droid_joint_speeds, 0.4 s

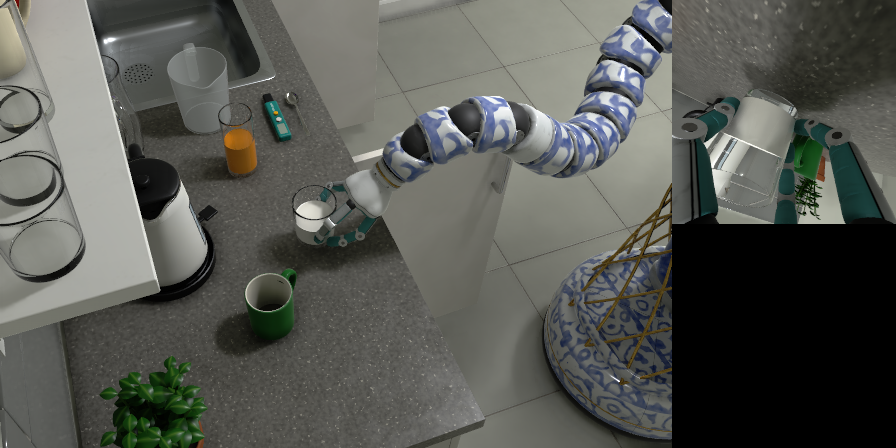R joints 11 15 -27 21 -48 -29 -94, 963 -53 59, 71 -3 -71, 0 100 -4, 56, tips 0 -63 148, 12 14 148, -21 18 147. Torso joints 498. Camera 1222 751 1143, -20 -59 -78, -94 34 -1

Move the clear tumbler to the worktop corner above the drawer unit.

[-0.01, 0.00, 0.00, 0.00, 0.00, 0.00, 0.00, 0.71, 0.000, 0.000, 0.000, -0.004, -0.003, -0.002, 0.004, -0.004, -0.001, 0.000]
